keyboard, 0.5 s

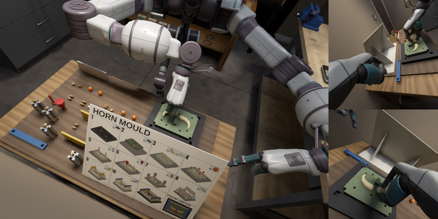R 118 606 406, -2 100 -3, -39 -4 -92, 6, tips 21 40 153, 24 77 155, 9 55 79. L 372 541 148, -14 99 0, 98 14 10, 0, tips 44 -96 117, 40 -136 150, 8 -50 80. Base. Camera 1494, 11 82 56, 99 -13 0

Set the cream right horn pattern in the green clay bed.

R> a1 f8 s1 x6 thumb 2 0 0
